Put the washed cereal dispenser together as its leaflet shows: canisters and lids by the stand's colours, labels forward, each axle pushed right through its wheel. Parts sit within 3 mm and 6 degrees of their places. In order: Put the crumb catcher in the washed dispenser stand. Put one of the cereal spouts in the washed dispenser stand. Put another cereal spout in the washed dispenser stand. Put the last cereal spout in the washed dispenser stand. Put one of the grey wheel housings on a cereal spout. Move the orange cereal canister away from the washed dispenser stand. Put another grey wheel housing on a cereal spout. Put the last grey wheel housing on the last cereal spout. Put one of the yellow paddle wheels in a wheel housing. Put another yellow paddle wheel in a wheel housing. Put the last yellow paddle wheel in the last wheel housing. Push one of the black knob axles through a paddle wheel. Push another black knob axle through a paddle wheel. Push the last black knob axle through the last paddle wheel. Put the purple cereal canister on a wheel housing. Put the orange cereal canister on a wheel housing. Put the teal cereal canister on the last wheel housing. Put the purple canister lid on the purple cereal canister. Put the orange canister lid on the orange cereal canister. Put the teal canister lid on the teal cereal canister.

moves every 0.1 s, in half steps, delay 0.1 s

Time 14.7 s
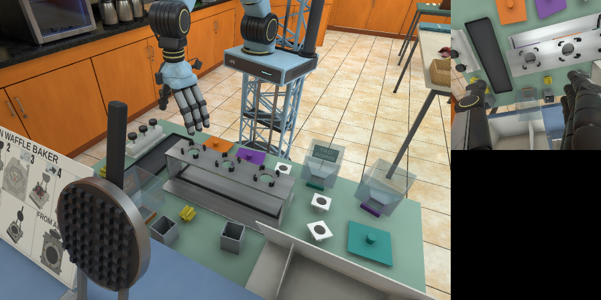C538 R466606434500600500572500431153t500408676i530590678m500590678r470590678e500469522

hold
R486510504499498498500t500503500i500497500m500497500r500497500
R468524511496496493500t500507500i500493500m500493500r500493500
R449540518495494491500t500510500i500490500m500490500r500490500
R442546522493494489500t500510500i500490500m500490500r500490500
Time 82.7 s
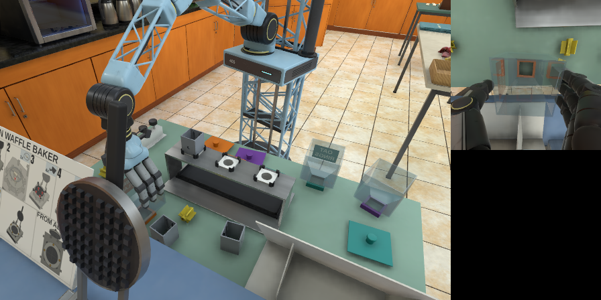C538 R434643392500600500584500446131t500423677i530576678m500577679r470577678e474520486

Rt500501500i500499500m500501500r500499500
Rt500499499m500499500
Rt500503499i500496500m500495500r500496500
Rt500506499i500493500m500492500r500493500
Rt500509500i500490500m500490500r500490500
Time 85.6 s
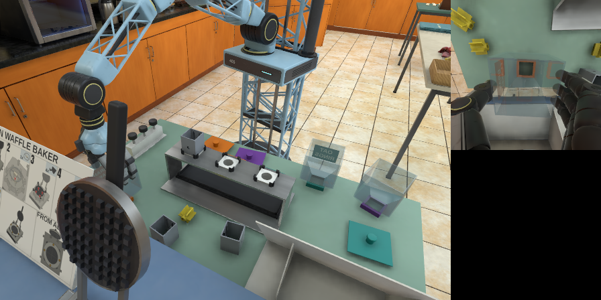C538 R410642407500600500584500446115t500429676i530567678m500567678r470567678e463521495

R500502500
R500506500
R500508500
R501506502
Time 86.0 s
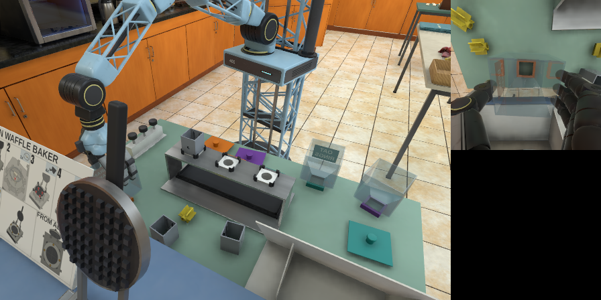C538 R410643407500600500584500446115t500429676i530567678m500567678r470567678e463521495

R501498502
hold
hold
hold
hold
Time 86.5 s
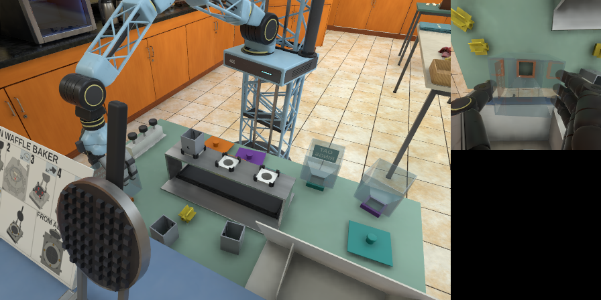C538 R410643407500600500584500446115t500428676i530567678m500567678r470567678e463521495

hold
R500500500t500513501i500492500m500493500r500492500
Rt500502500i500499500m500499500r500499500
Rt500499500i500501500m500501500r500501500
hold
Rt500500501i500501500m500501500r500501500
Rt500499500i500501500m500501500r500501500
Rt500497500i500504500m500504500r500504500
Rt500493500i500508500m500508500r500508500
Rt500492500i500510500m500510500r500510500
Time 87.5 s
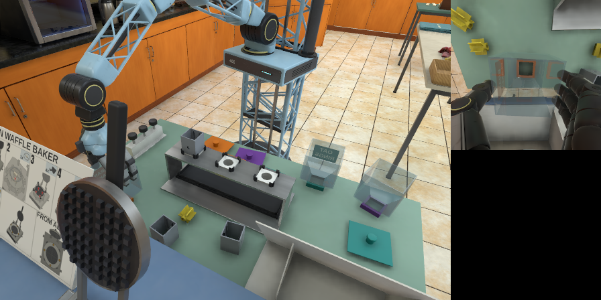C538 R410643407500600500584500446125t500424676i530572678m500572678r470572678e463521495

hold
hold
hold
hold
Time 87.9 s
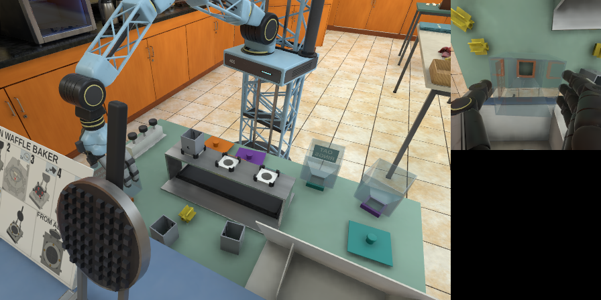C538 R410643407500600500584500446138t500418676i530579678m500579678r470579678e463521495

hold
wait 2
R500490500
R500470500
R500448500
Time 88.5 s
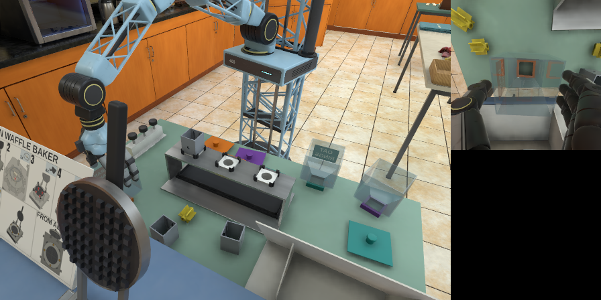C538 R410641407500600500584500446139t500418676i530579678m500579678r470579678e463520496

R500436500
R500442500
R500466500
hold
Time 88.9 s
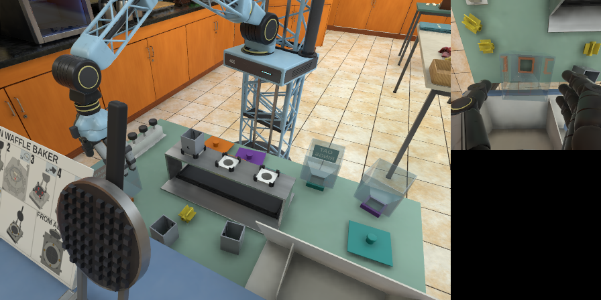C538 R410630407499600500584500447139t500418676i530579678m500579678r470579678e465514498

hold
hold
Ri500502500r500502500
Rt500498500i500510498m500503500r500510498
Rt500494500i500522493m500507500r500522493
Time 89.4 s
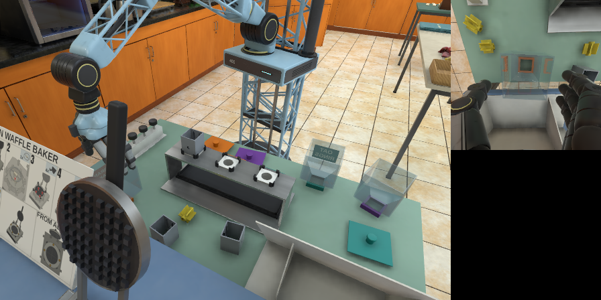C538 R410630407500600500584500446139t500418676i530580678m500579678r470580678e465515498

Rt500494501i500534486m500509500r500534486
Rt500493500i500533483m500508500r500533483
Rt500494500i500523485r500523485
Ri500511491r500512491
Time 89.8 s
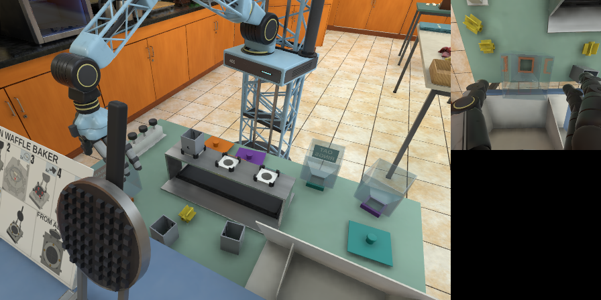C538 R410630407500600500584500446153t500411676i530613666m500589678r470613666e465515498

Rt500498500
hold
R505496503500504500500t500503500m500497500
R514488507500512500500t500507500m500493500
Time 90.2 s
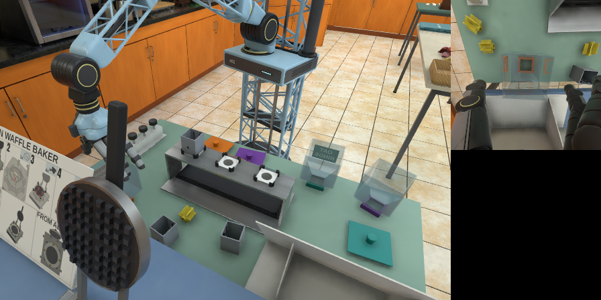C538 R410630407500600500584500446153t500407676i530624657m500591678r470625657e465514498

R529480509500528500500t500509500m500491500
R544480509500546500500t500510499m500490499
R558484509501560502500t500510499m500490499
R568490506500568500500t500509500m500490500
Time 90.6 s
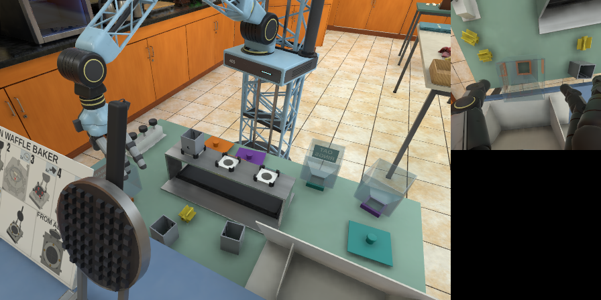C538 R417627408500600500569500427138t500418676i530624657m500579678r470625657e472506498

R573494503500570500500t500507500m500490500
R570502500500570500500t500506500m500489500
R572506497500568500500t500506500m500489500
R571508493500568500500t500507499m500489500
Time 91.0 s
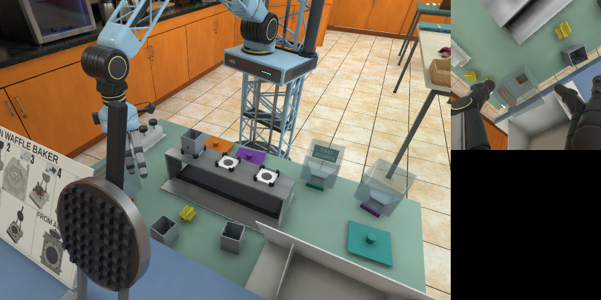C538 R432627409499600500525500403116t500427676i530624657m500566678r470625657e484499495

R570512491500568500500t500508499m500489500
R569514486500570500500t500508500m500488500
R566514482502570499500t500508500m500495500
R560514478500568500500t500509500m500495500
